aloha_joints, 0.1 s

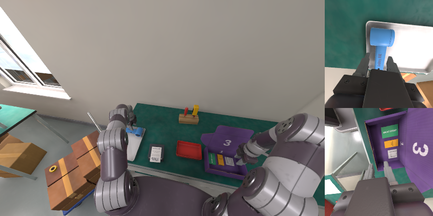R joints 33 20 27 106 0 26 -122, 355 -380 231, 1 -1 -100, 100 -1 1, 30. L joints 23 64 28 41 0 47 -119, 544 393 97, 1 0 -100, -100 9 -1, 50. Torso joints 805. Base. Head 12 44. Camera 24 16 905, 70 14 -70, 20 -98 0
[0.404, 1.112, 0.485, 0.721, 0.006, 0.816, -2.074, 0.53, 0.576, 0.348, 0.472, 1.851, -0.005, 0.460, -2.132, 0.32, 0.805, 0.000, 0.000, 0.000, 0.202, 0.771]

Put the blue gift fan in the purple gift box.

[0.410, 1.174, 0.484, 0.694, 0.005, 0.782, -1.983, 0.56, 0.576, 0.348, 0.472, 1.851, -0.005, 0.461, -2.131, 0.32, 0.805, 0.000, 0.000, 0.000, 0.203, 0.771]
